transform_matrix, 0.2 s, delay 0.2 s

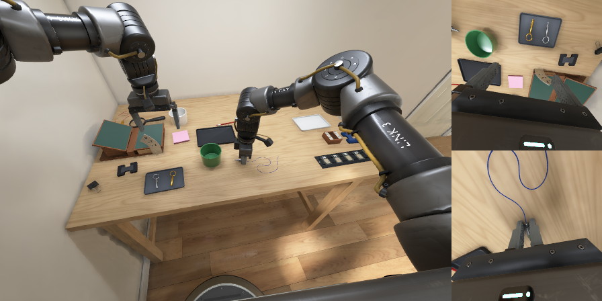R 593 -143 14, 0 0 -100, -98 21 0, 13. L 613 159 212, 0 -1 -100, 0 100 -1, 110. Base. Camera 130 -10 582, 68 -8 -73, -12 -99 0
right matrix: -0.214 -0.977 -0.002 0.593 -0.977 0.214 0.005 -0.143 -0.004 0.003 -1.000 0.014; gripper: 0.013
left matrix: -1.000 0.000 -0.002 0.613 0.000 1.000 -0.005 0.159 0.002 -0.005 -1.000 0.212; gripper: 0.110
base: 0.000 0.000 0.000

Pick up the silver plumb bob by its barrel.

right matrix: -0.164 -0.986 0.022 0.593 -0.986 0.165 0.021 -0.142 -0.024 -0.018 -1.000 0.061; gripper: 0.000
left matrix: -0.999 0.032 -0.033 0.615 0.037 0.986 -0.164 0.148 0.027 -0.165 -0.986 0.238; gripper: 0.095
